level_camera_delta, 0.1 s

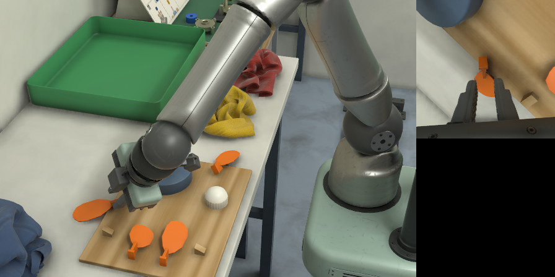R -177 762 861, -47 80 37, 32 54 -78, 20. Camera 816, -1 59 81, 100 1 0

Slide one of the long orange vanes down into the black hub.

R499500502499501500500
